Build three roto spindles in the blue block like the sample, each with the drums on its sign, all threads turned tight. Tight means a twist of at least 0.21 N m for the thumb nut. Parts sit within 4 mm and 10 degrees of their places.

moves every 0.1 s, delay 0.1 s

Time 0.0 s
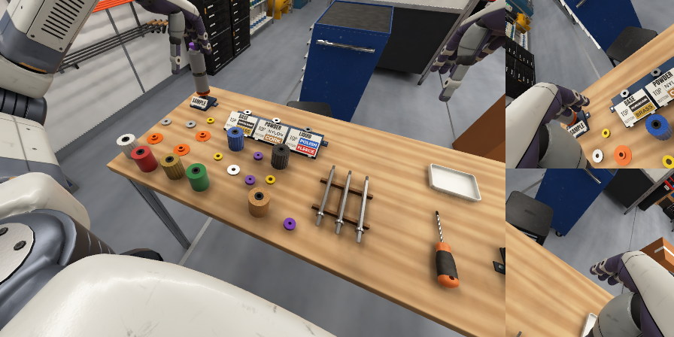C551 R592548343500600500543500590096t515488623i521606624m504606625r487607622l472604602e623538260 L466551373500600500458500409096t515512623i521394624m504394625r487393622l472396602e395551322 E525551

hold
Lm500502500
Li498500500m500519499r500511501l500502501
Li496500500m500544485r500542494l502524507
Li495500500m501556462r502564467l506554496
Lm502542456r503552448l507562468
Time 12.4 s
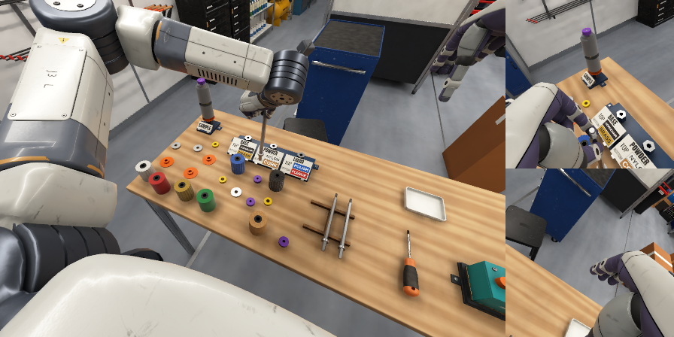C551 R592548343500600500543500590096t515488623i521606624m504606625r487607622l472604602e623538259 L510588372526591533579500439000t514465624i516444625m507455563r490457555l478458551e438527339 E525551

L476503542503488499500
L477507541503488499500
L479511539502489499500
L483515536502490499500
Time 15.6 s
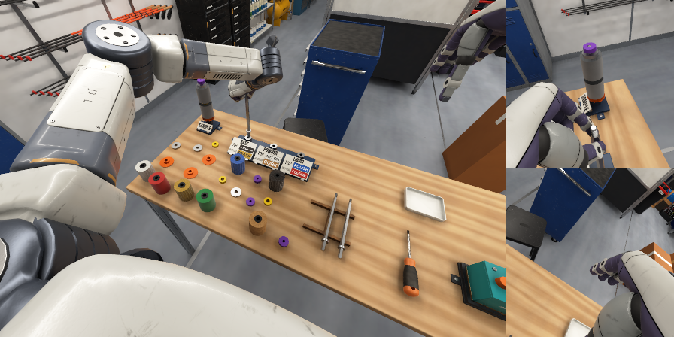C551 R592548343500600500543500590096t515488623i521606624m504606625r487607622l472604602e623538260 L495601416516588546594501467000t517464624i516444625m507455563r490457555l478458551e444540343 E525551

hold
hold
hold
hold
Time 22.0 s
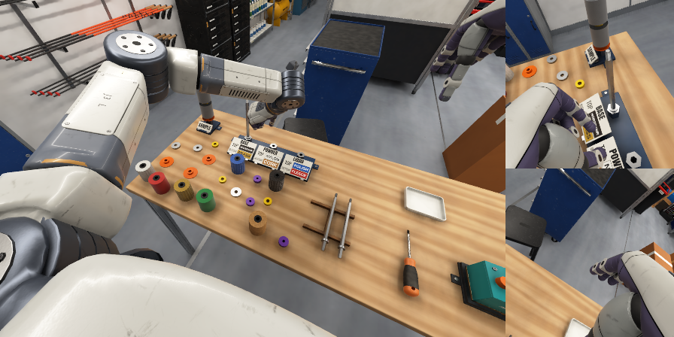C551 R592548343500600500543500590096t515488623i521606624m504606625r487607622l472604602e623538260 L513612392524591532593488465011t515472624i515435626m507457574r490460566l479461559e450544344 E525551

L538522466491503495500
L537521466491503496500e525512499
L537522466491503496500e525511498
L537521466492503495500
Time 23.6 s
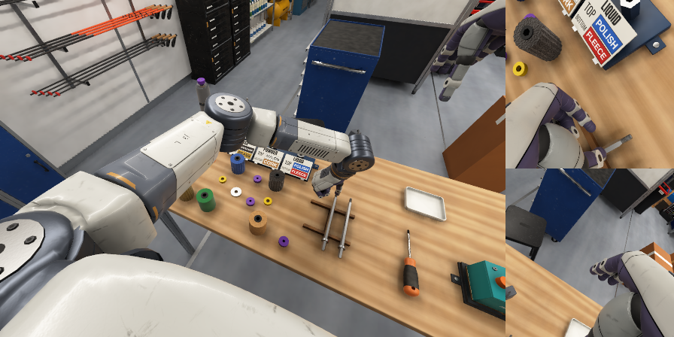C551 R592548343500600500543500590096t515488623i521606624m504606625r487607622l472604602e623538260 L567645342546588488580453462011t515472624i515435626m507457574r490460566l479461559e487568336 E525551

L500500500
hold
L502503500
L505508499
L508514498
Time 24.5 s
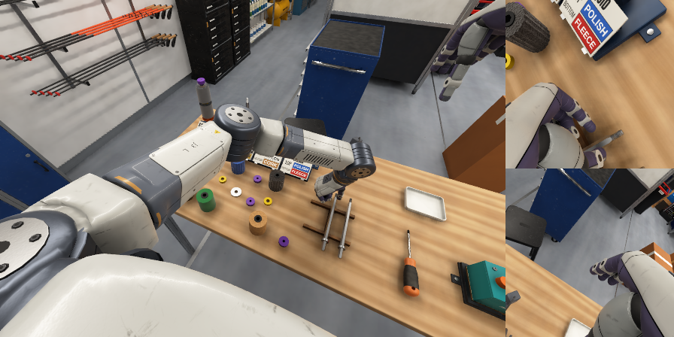C551 R592548343500600500543500590096t515488623i521606624m504606625r487607622l472604602e623538260 L571652341546588488580453462011t515472624i515435626m507457574r490460566l479461559e492573332 E525551

L504507499
L502504500
hold
hold
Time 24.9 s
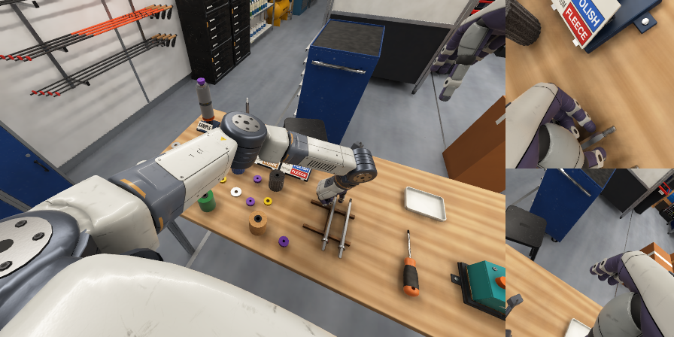C551 R592548343500600500543500590096t515488623i521606624m504606625r487607622l472604602e623538260 L574656341546588488580453462011t515472624i515435626m507457574r490460566l479461559e495575330 E525551

hold
Lt500495500i500506500
hold
Li501506500
Lt500496500i501506500
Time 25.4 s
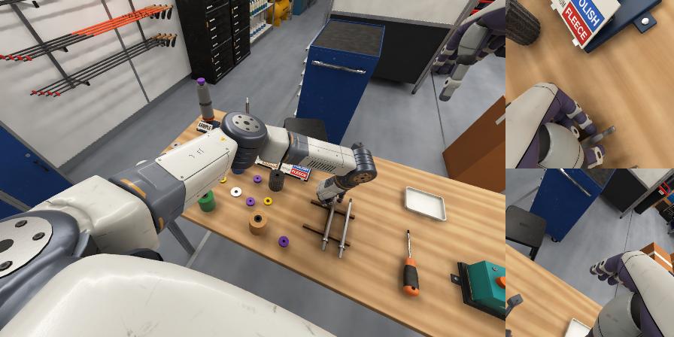C551 R592548343500600500543500590096t515488623i521606624m504606625r487607622l472604602e623538260 L574656341546588488580453462006t515468624i515439626m507456574r490460566l479461559e495575330 E525551

Lt500496500i501506500
Lt500496500
Lt500495498i501506497
Lt501489496i502511495m500500497r500500497l500499498
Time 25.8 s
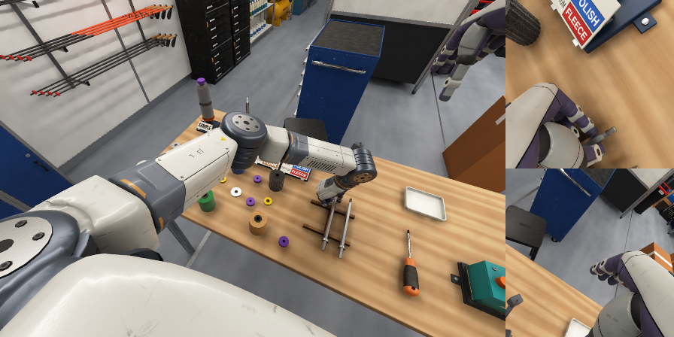C551 R592548343500600500543500590096t515488623i521606624m504606625r487607622l472604602e623538260 L574656341546588488580453462002t515466625i516443627m507456574r490460566l479461559e495575330 E525551

Lt502484494i503516493l501500497
Li502515494m500500497r500500497l501499497
Lm500500497r500500497l501499497
Lt501486495m500500497r500500497
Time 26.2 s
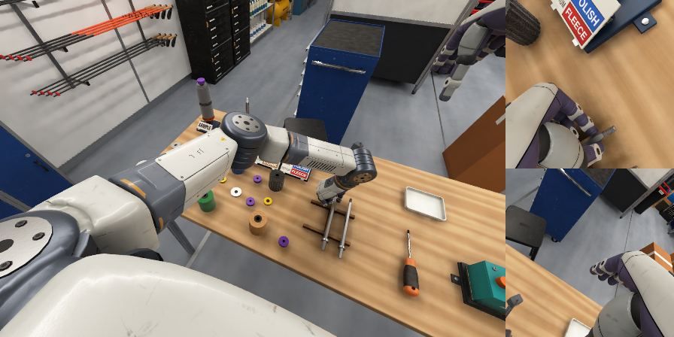C551 R592548343500600500543500590096t515488623i521606624m504606625r487607622l472604602e623538260 L574656341546588488580453462000t516465624i516444625m507456571r490460563l479460557e495575330 E525551

Li503515494m500500497r500500497l500500498
Lm500500497r500500497l500500498
hold
L500498499501501500500m500500497r500499497l500499498
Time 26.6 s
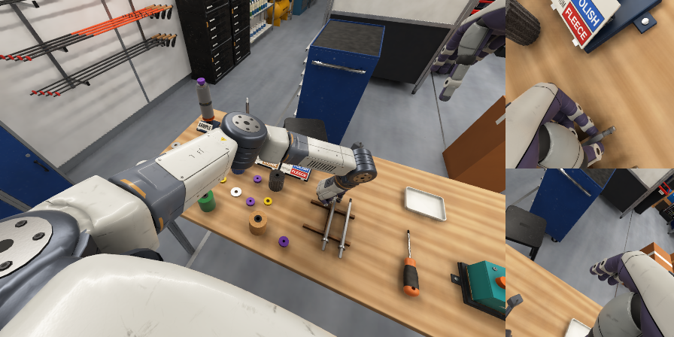C551 R592548343500600500543500590096t515488623i521606624m504606625r487607622l472604602e623538260 L574656341546588488580453462000t516465624i517444625m507456567r490460559l479460554e495575330 E525551

L499494499501502500500
L498487498502504499500
L498479496504507498500m500499498r499499499l500499499
L497471493505510498500
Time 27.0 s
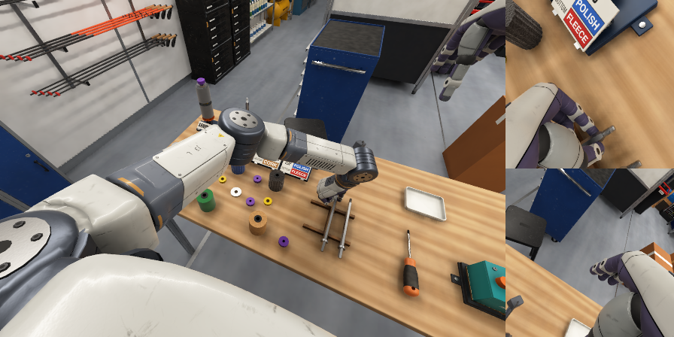C551 R592548343500600500543500590096t515488623i521606624m504606625r487607622l472604602e623538260 L573653340546588488578453459000t516465624i517444625m507456565r491459557l479459552e493574331 E525551

L495464491505512497500
L493461487506513497500r500498499l500500499
L491460482507514498500
L490461478507514500500
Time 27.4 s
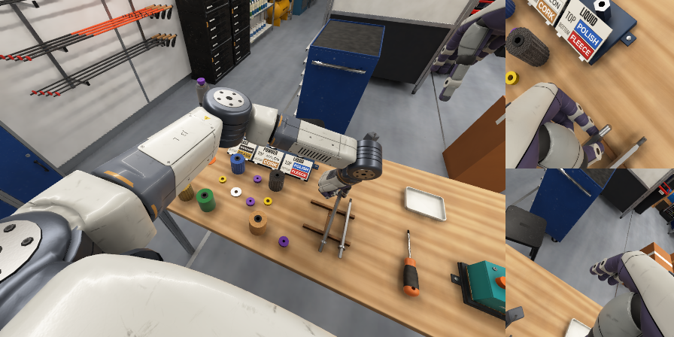C551 R592548343500600500543500590096t515488623i521606624m504606625r487607622l472604602e623538260 L571637335548587487567455441000t515465624i517444625m507455563r490457556l478458551e487565336 E525551

L489463475508514501500
L488466471509514502500e499473502
L487470468510513503500e502473500
L486472466510512504500e507475497
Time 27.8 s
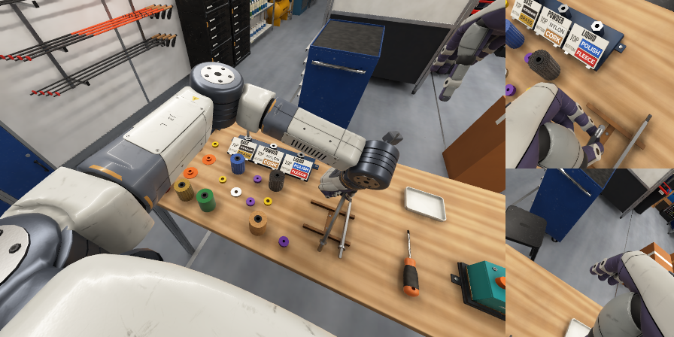C551 R592548343500600500543500590096t515488623i521606624m504606625r487607622l472604602e623538260 L566622324544589489553465423000t515465624i517444625m507455563r490457556l478458551e484555339 E525551

L485474465511512505500e513474493
L486474467511511506500t504486495
L489471471511509507500
L492467478510507506500
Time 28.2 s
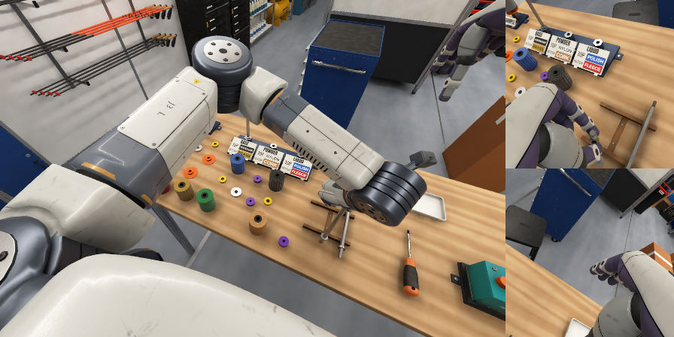C551 R592548343500600500543500590096t515488623i521606624m504606625r487607622l472604602e623538260 L559610310536593498541482411000t514465624i517444625m507455563r490457556l478458551e488544336 E525551

L494465486509505505500
L494465498507502504500
L493468510506498503500e495474496
L490475522504495502500e487468497
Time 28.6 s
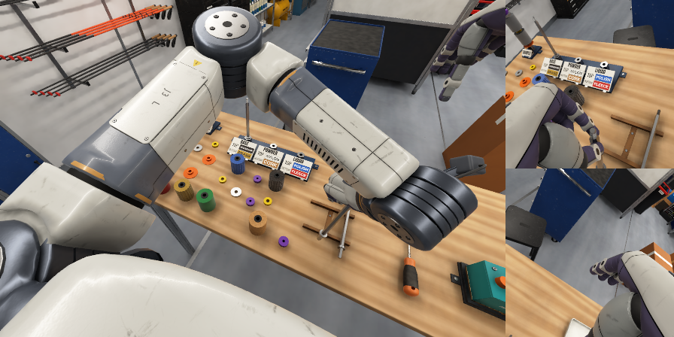C551 R592548343500600500543500590096t515488623i521606624m504606625r487607622l472604602e623538260 L556596307530595508537496407000t515465624i517444625m507455563r490457556l478458551e492533332 E525551

L487483531503492500500e480474501
L483490538502490499500e474487507
L480494543502488498500
L479497545502487498500
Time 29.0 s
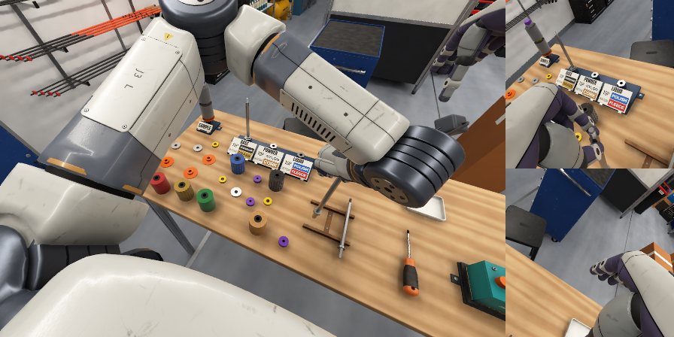C551 R592548343500600500543500590096t515488623i521606624m504606625r487607622l472604602e623538260 L550590321528595516548500412000t515465624i517444625m507455563r490457556l478458551e484524333 E525551

L479498546502486497500t504485495
L480499545502486497500
L480498545502486498500e476501506
L480498544502487498500e479500504
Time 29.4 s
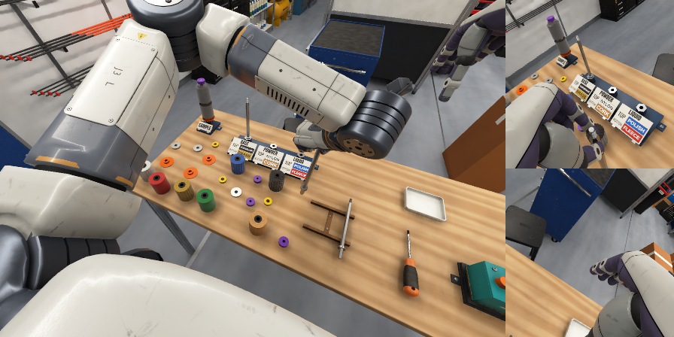C551 R592548343500600500543500590096t515488623i521606624m504606625r487607622l472604602e623538259 L541589341528593524565500424000t516465624i517444625m507455563r490457556l478458551e472525338 E525551

L480497544503487498500e479501504
L480498544503487498500e482503504
L480498545503486498500e485503503
L480500544503486498500
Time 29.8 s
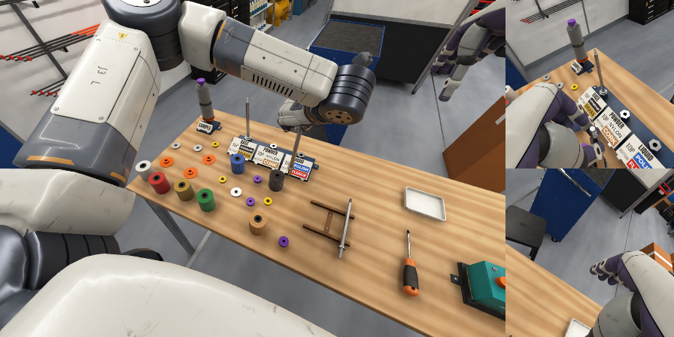C551 R592548343500600500543500590096t515488623i521606624m504606625r487607622l472604602e623538260 L533588360525591532579500438000t516465624i517444625m507455563r490457556l478458551e463526340 E525551

L480502543503487498500
L482507542503487499500
L483511541503487499500
L487515537503489499500
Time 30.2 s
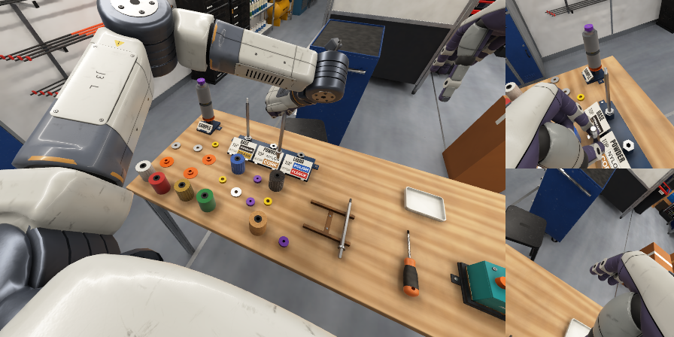C551 R592548343500600500543500590096t515488623i521606624m504606625r487607622l472604602e623538260 L524590379520589540589500455000t516465624i517444625m507455563r490457556l478458551e459529341 E525551

L492516534503491499500
L496516528502494499500
L500512522501496500500
L502508516501498500500
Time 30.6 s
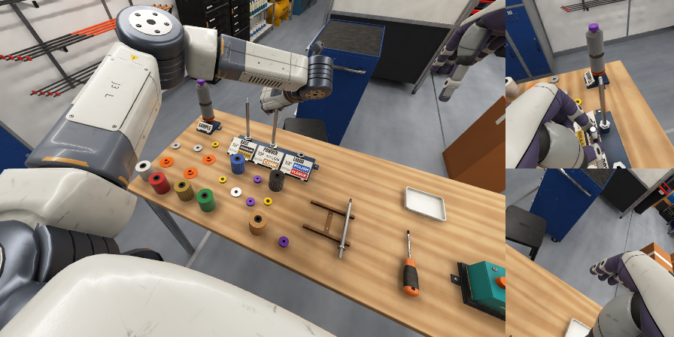C551 R592548343500600500543500590096t515488623i521606624m504606625r487607622l472604602e623538259 L521597393516588545594500466000t516465624i517444625m507455563r490457556l478458551e460535342 E525551

L502504511
L502501505
L501500502
hold
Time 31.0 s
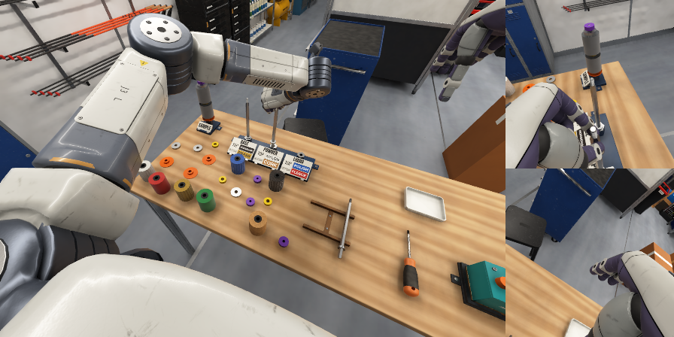C551 R592548343500600500543500590096t515488623i521606624m504606625r487607622l472604602e623538260 L522599397515588546594501467000t516465624i517444625m507455563r490457556l478458551e463538343 E525551

hold
hold
L500500501
L501500504
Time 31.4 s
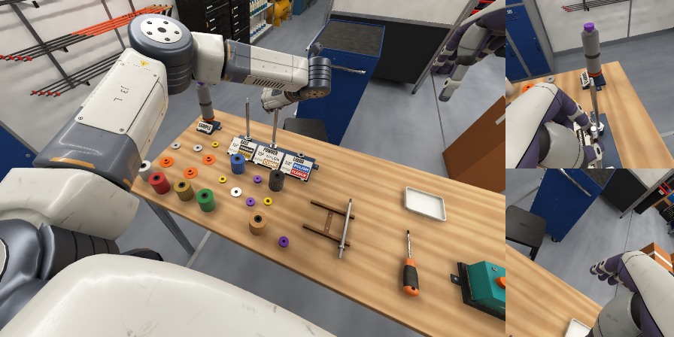C551 R592548343500600500543500590096t515488623i521606624m504606625r487607622l472604602e623538260 L522599398516587546594501467000t516465624i517444625m507455563r490457556l478458551e463538343 E525551

L501501507
L502502510
L502503510
L502502509
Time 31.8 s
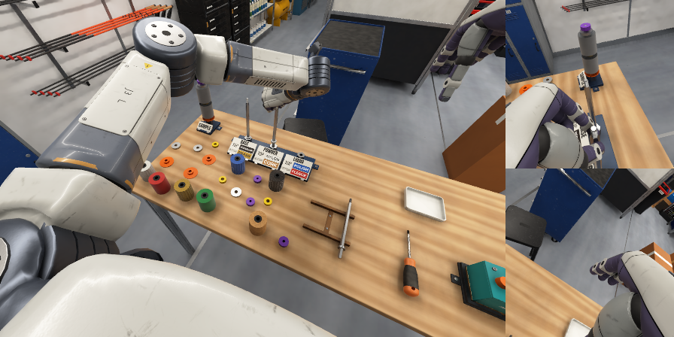C551 R592548343500600500543500590096t515488623i521606624m504606625r487607622l472604602e623538260 L522600401515588546594501467000t516465624i517444625m507455563r490457556l478458551e464539343 E525551

L501501506
L501500504
hold
hold
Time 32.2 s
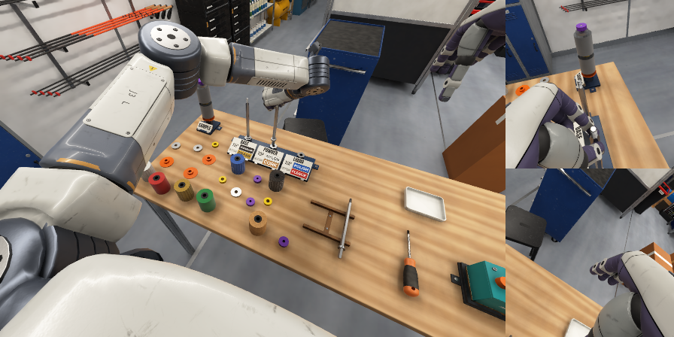C551 R592548343500600500543500590096t515488623i521606624m504606625r487607622l472604602e623538260 L523601403516588546594501467000t516465624i517444625m507455563r490457556l478458551e466540343 E525551

Lt504485495
hold
L499500500
L499502500
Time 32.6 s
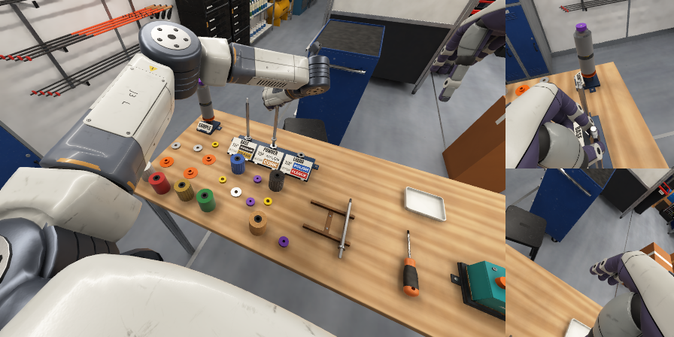C551 R592548343500600500543500590096t515488623i521606624m504606625r487607622l472604602e623538260 L523601404516587546594501467000t517465624i517444625m507455563r490457556l478458551e466540343 E525551

L500505501
L500505501
L500505500
hold
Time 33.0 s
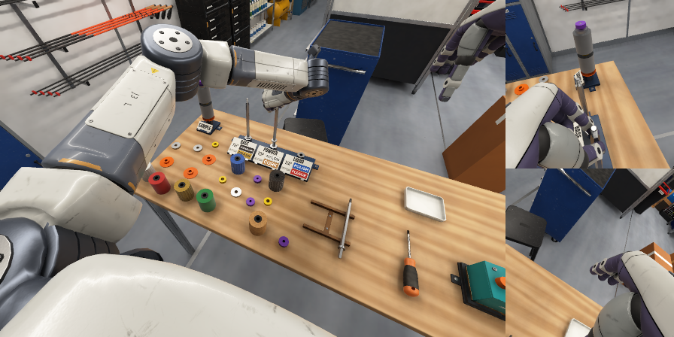C551 R592548343500600500543500590096t515488623i521606624m504606625r487607622l472604602e623538260 L523603404515588546594501467000t517465624i517444625m507455563r490457556l478458551e466541343 E525551

hold
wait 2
L501500498
L501502496
L501506494
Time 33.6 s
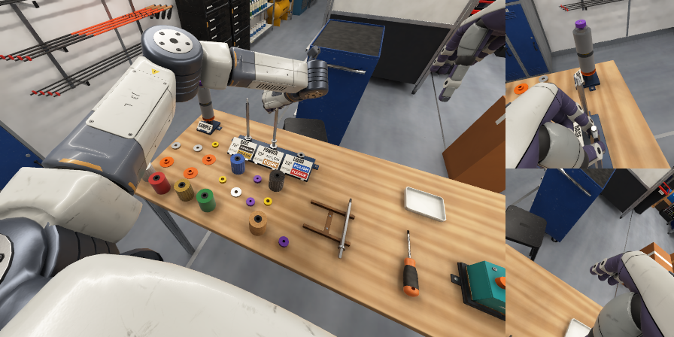C551 R592548343500600500543500590096t515488623i521606624m504606625r487607622l472604602e623538260 L523603404516587546594501467000t517465624i517444625m507455563r490457556l478458551e466542343 E525551

L500509495
L500511497
L500511499
L500508500
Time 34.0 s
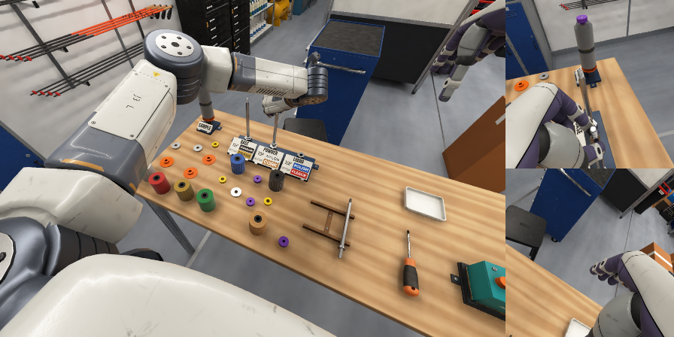C551 R592548343500600500543500590096t515488623i521606624m504606625r487607622l472604602e623538260 L523607402515587546594501467000t517465624i517444625m507455563r490457556l478458551e466544343 E525551

L500505500
hold
hold
Lt502489496i501511496
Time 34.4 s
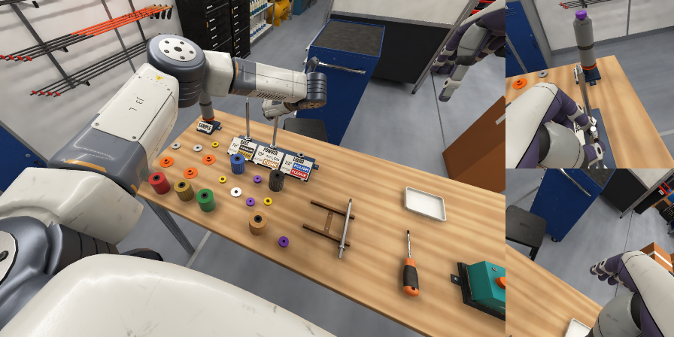C551 R592548343500600500543500590096t515488623i521606624m504606625r487607622l472604602e623538260 L523609402516587546594501467000t517465624i517444625m507455563r490457556l478458551e466545343 E525551

Lt500496499i500504499
Lt500501500i500499500
Lt500503500i500497500
Lt500505500i500495500
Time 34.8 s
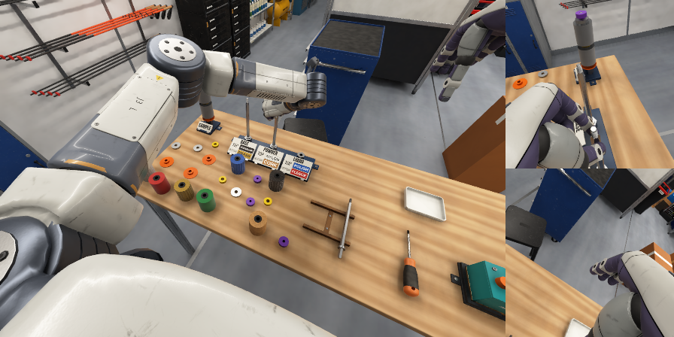C551 R592548343500600500543500590096t515488623i521606624m504606625r487607622l472604602e623538260 L523609402516587546594501467002t517466624i517443626m507455563r490457556l478458551e466545343 E525551

Lt499506500i499492500m500502503r500502504l501502504
Lt498503500i498494500m500501507l500501503
Lm499501509r500502507l501502506
Lm499500507l500501503
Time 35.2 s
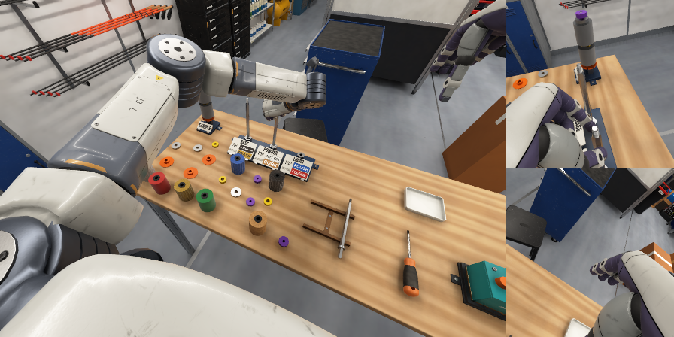C551 R592548343500600500543500590096t515488623i521606624m504606625r487607622l472604602e623538260 L523609402516587546594501467010t516472624i516435626m507457568r490459559l478460554e466545343 E525551

L500499499m500500505l500500502
L500498498r500500502l500500502
L499493495r500500502e498493500
L498488491r500500502e496489500
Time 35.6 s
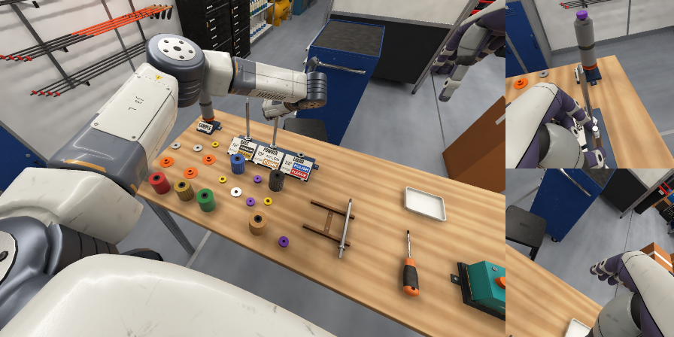C551 R592548343500600500543500590096t515488623i521606624m504606625r487607622l472604602e623538260 L523609401515588546594501467010t515471624i515435626m507457574r490459564l478460557e466545343 E525551

L500487486499500499500l501500502e495490500
L505492480497501498500r500501501e496494500
L515502474495501497500e504498499
L525514470492501496500
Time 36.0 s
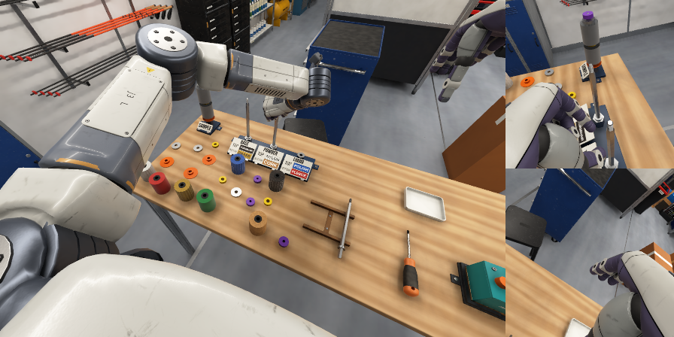C551 R592548343500600500543500590096t515488623i521606624m504606625r487607622l472604602e623538260 L524605394518588543594498466010t515471624i515435626m507457574r490460566l479461559e464541343 E525551

L532522467490502495500
L533524467490502495500
L533525466491503495500
L533525465490503494500e519514496
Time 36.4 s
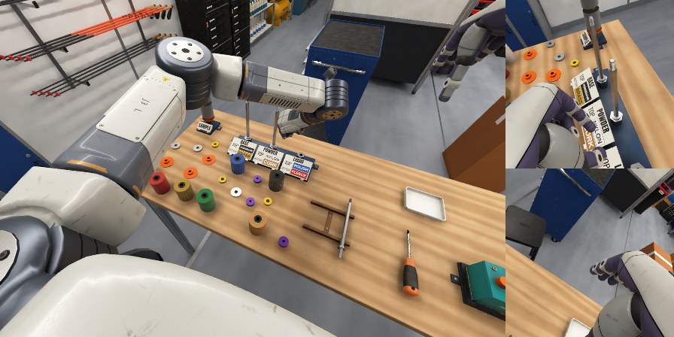C551 R592548343500600500543500590096t515488623i521606624m504606625r487607622l472604602e623538260 L537614380525592531593487465010t515471624i515435626m507457574r490460566l479461560e470546342 E525551

L533524465490503494500e521514495
L533524466490504495500e520516494
L534525466490504495500e520519493
L534524466490504495500e521518491
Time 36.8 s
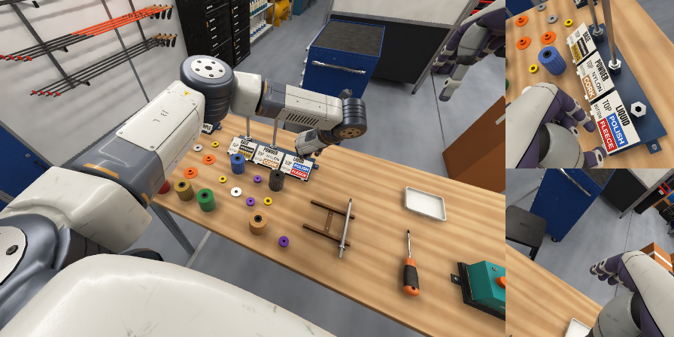C551 R592548343500600500543500590096t515488623i521606624m504606625r487607622l472604602e623538260 L552624364533593516589474463010t515471624i515435626m507457574r490460566l479461560e479552340 E525551

L533525466490504495500e522519490
L533525466490504494500e522519489
L533526465491504494500
L533523468491505495500
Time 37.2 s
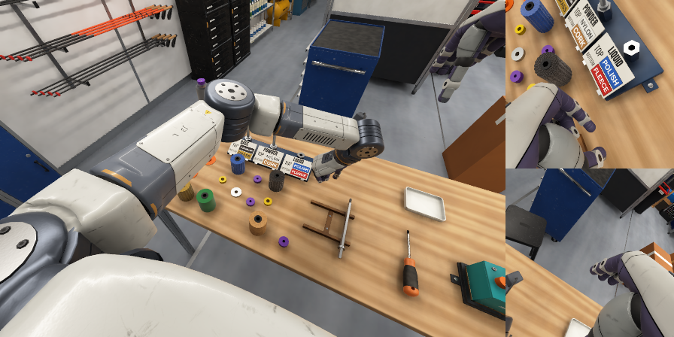C551 R592548343500600500543500590096t515488623i521606624m504606625r487607622l472604602e623538260 L567635349541591500585462463010t515471624i515435626m507457574r490460566l479461560e489561336 E525551

L528523472492504496500e519527485
L523519479494503496500e513529486
L514513488e507522490
L506507495499501499500e503513494
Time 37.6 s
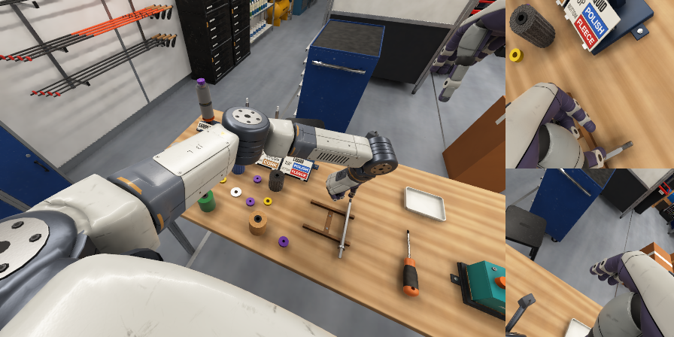C551 R592548343500600500543500590096t515488623i521606624m504606625r487607622l472604602e623538260 L578644338546588489581454463010t515471624i515435626m507457574r490460566l479461560e496572330 E525551

hold
L500501500
hold
hold
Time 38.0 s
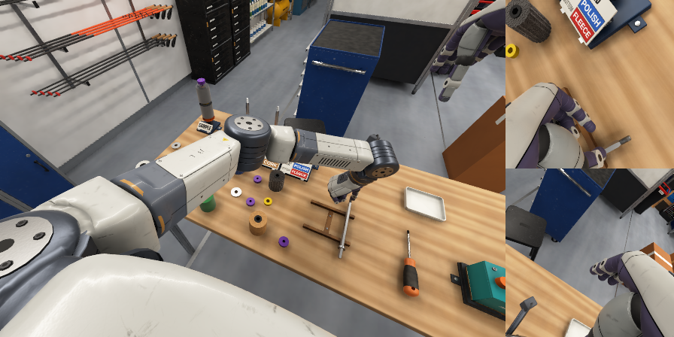C551 R592548343500600500543500590096t515488623i521606624m504606625r487607622l472604602e623538260 L579645337546588488580453463010t515471624i515435626m507457574r490460566l479461560e498575328 E525551

L503505499e502507496
L506511499e505514491
L509518497
L511520497
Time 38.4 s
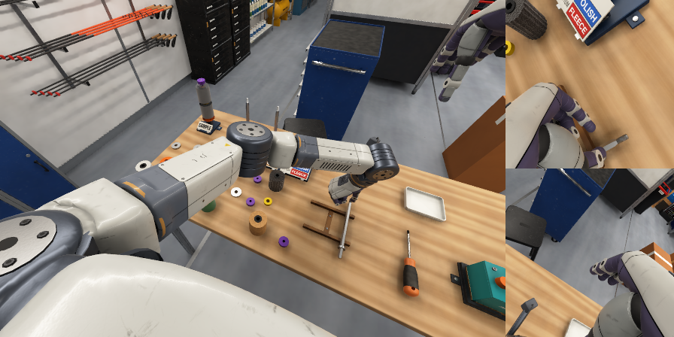C551 R592548343500600500543500590096t515488623i521606624m504606625r487607622l472604602e623538260 L581648337546588488580453463010t515471624i515435626m507457574r490460566l479461560e499578326 E525551

L509518497
L507514498
L505509499
L503505499
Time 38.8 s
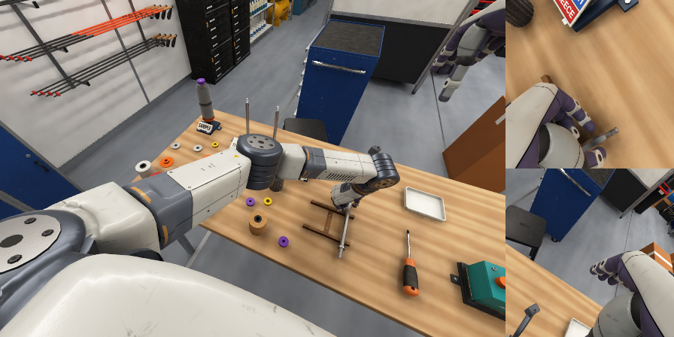C551 R592548343500600500543500590096t515488623i521606624m504606625r487607622l472604602e623538260 L584655336546588488580453463010t515471624i515435626m507457574r490460566l479461560e503582321 E525551

L501503499500501500500
L500501500
hold
hold
Lt500496500i501505500
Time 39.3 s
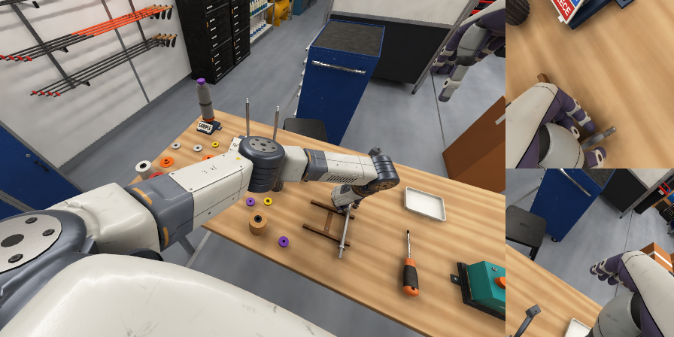C551 R592548343500600500543500590096t515488623i521606624m504606625r487607622l472604602e623538260 L585656335546588488580453462010t515471624i515435626m507457574r490460566l479461560e505582320 E525551

hold
Li501506500
Lt500497500i500506500
Lt500497500i500505500
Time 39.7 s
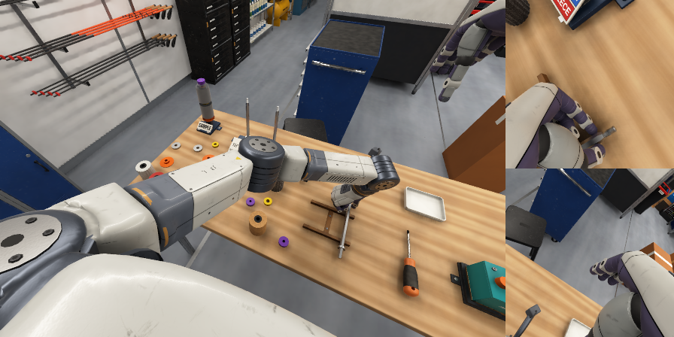C551 R592548343500600500543500590096t515488623i521606624m504606625r487607622l472604602e623538260 L585656335546588488580453462004t515468624i516440626m507457574r490460566l479461560e505582320 E525551

Lt499497500i500506500
Lt500499500i501503499
Lt501493498i502509497m500500498r500499499l500500499
Lt501486495i502513494m500500497r500500497l500500497
Lt501484495i502515494m500500497
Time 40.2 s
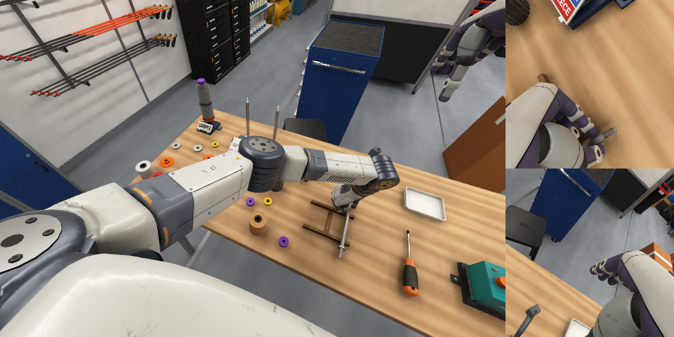C551 R592548343500600500543500590096t515488623i521606624m504606625r487607622l472604602e623538260 L585656336546588488580453462001t515467624i517444626m507457574r490460566l479461559e505582320 E525551

Lt501484495i502516494m500500497r500500497
Li503516494m500500497r500500497l501499498
Lm500500497l501499498
Lm500500497r500500497l501499498
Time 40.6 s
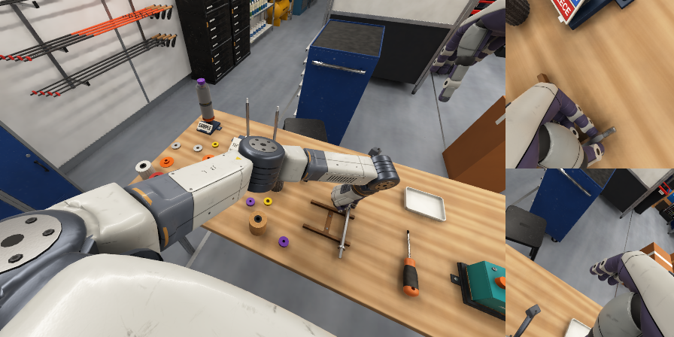C551 R592548343500600500543500590096t515488623i521606624m504606625r487607622l472604602e623538260 L585656335546588488580453462000t515465624i516445626m507457570r490460562l479460556e505582320 E525551

Lm500500497r500500497l500500498
L500498500
L500494499501502499500m500500497r500499498l500500498
L499486498503505498500
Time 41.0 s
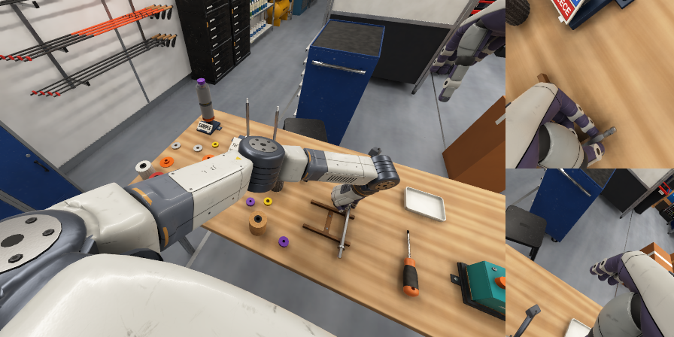C551 R592548343500600500543500590096t515488623i521606624m504606625r487607622l472604602e623538260 L585656335546588488580453462000t515465624i517445626m507457566r490460559l479460554e504582320 E525551

L498478496504508498500
L496470493505510498500t502485495m500499498r499499499l500499499
L495463490506512497500e483491516
L493460486506514498500
